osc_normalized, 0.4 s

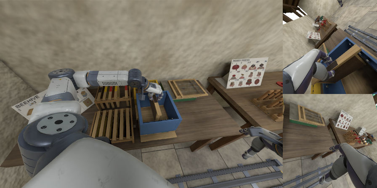R 480 -240 304, 0 0 -100, 100 0 0, 96, tips 15 -12 123, 24 106 124, 7 107 125, -10 40 66, -22 39 60. L 496 210 282, 17 3 -98, -67 74 -10, 19, tips 14 -30 124, 23 -63 126, 6 -64 125, -10 -42 56, -22 -42 50. Base. Head 36 46. Camera 116 47 742, 57 40 -72, 58 -81 0

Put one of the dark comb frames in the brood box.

[0.000, 0.000, 0.000, 0.000, 0.000, 0.000, -1.00, 0.000, 0.000, 0.000, 0.000, 0.000, 0.000, 0.000, 0.000, 0.000, 0.000, 0.000, 0.000, 0.000, 0.000, 0.000, -0.005, -0.004, -0.341, -0.004, 0.007, 0.000, 0.91, 0.000, 0.000, 0.000, 0.000, 0.000, 0.000, 0.000, 0.000, 0.000, 0.000, 0.000, 0.000, 0.000, 0.000, 0.000, 0.000, 0.000, 0.000, 0.000, 0.000]
